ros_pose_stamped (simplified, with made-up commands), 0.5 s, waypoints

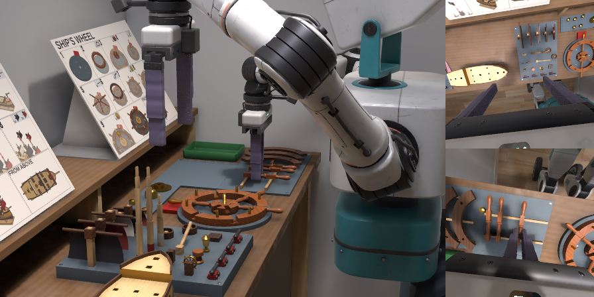R 371 -320 19, 0 0 -100, 1 100 0, 10. L 380 290 289, 0 0 -100, 0 -100 0, 128. Base. Camera 1 1392 584, 25 -93 -27, -97 -26 -1
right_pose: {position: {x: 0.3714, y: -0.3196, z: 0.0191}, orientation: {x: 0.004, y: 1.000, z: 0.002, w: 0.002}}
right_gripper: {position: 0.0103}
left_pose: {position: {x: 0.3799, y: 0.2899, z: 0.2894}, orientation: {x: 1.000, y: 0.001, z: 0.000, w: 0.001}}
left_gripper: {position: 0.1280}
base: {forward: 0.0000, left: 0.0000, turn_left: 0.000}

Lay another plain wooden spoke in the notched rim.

right_pose: {position: {x: 0.3707, y: -0.3134, z: 0.0458}, orientation: {x: 0.000, y: 1.000, z: 0.001, w: -0.001}}
right_gripper: {position: 0.0001}
left_pose: {position: {x: 0.3802, y: 0.2900, z: 0.2896}, orientation: {x: 1.000, y: 0.001, z: 0.000, w: 0.001}}
